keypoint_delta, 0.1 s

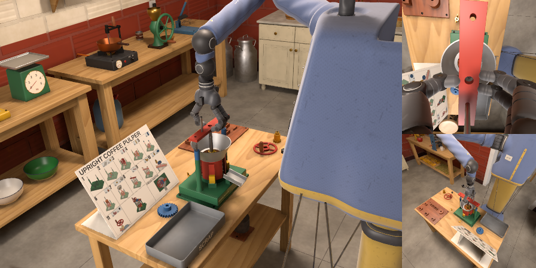R -14 775 1502, 1 100 -1, 83 -1 -55, 34, tips 0 -29 158, 15 28 159, -15 28 159. Base. Camera 1057, -3 47 88, 100 6 0

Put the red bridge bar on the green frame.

R500505500512500491488500508t500515493i500488495m500488495 B500500500
